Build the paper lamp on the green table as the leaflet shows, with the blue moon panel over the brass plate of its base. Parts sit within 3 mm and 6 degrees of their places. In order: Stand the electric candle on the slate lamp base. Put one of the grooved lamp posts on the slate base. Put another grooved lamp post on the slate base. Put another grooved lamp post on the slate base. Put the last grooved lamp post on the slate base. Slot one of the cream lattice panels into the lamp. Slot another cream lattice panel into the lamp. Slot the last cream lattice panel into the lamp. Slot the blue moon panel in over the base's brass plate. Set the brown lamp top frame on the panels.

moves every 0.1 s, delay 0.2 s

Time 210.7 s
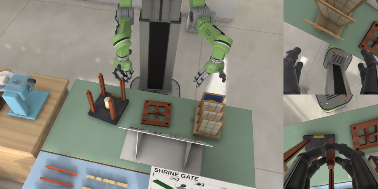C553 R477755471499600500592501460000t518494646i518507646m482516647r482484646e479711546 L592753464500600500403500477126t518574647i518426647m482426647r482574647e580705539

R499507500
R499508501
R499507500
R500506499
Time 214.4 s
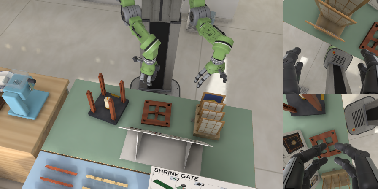C553 R512751462499600501538500592016t518484647i518516646m482515646r482484647e488701534 L593753463500600500403500477126t518574647i518426647m482426647r482574647e580705538

hold
R500500501500499499500
hold
hold
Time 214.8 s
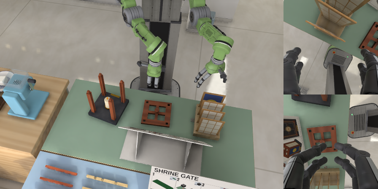C553 R517753460500600500522500597016t518484647i518516646m482516646r482484647e490701532 L593753463500600500403500477126t518574647i518426647m482426647r482574647e580705538

hold
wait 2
L499499502
hold
hold
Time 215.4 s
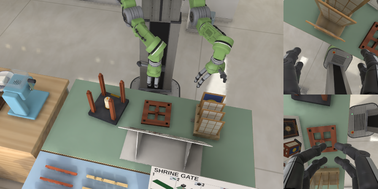C553 R517753460500600500522499597016t518484647i518516646m482516646r482484647e490701532 L593753463500600500403500477126t518574647i518426647m482426647r482574647e580705538

hold
B500502500
B501508500
B503517500
B506527500
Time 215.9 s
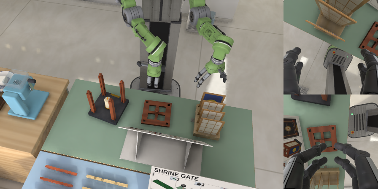C553 R518753460501600500522499597016t518484647i518516646m482516646r482484647e491701532 L593752464500600500403500477126t518574647i518426647m482426647r482574647e580705539

B507535500
B508543500
B509548500
L501500501 B510553500
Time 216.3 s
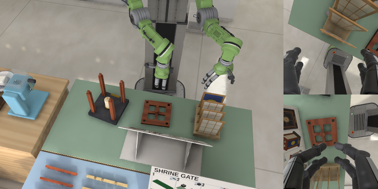C553 R533753456501600501522499597016t518484647i518516646m482516646r482484647e506701527 L608752459500600500403500477126t518574647i518426647m482426647r482574647e596705534

B511556500
B511558499
B511558499
B511557500
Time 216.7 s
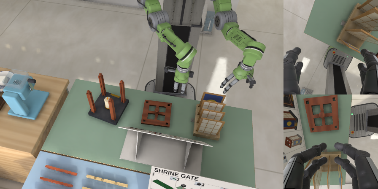C553 R553753450501600500522500597016t518484647i518516646m482516646r482484647e523701522 L629753453500600499403500477126t518574647i518426647m482426647r482574647e613705529

B511554500
B510549500
B508544500
B507538500
